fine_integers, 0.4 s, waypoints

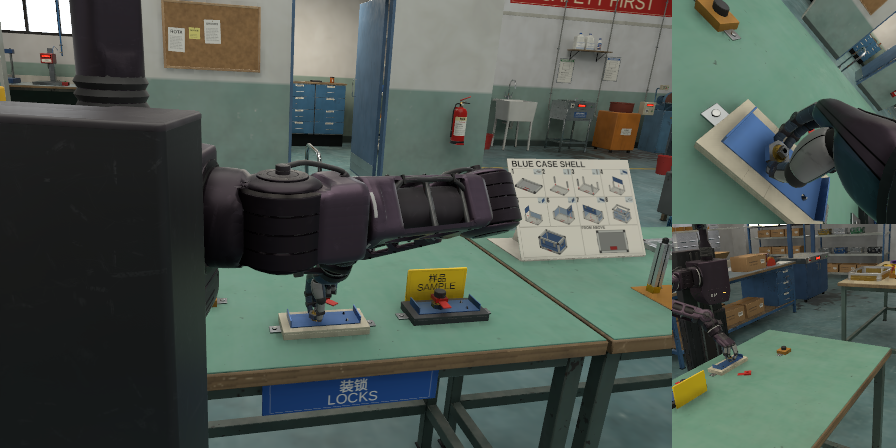R 468 -188 35, -1 0 -100, 94 33 -1, 22, tips 12 22 104, 20 57 105, 5 57 105, -8 35 47, -18 34 43. Base. Camera -447 -227 504, 95 1 -30, 3 -100 5
46835,-18773,3522,-18103,-25638,102,2200,1217,2227,10400,1974,5680,10527,511,5693,10465,-839,3475,4748,-1827,3439,4296,0,0,0

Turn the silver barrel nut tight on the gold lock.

46868,-18684,3378,-27381,-15350,48,752,1529,3895,9909,1871,4798,10296,520,4882,10257,-849,3439,4804,-1770,3367,4358,0,3,-3
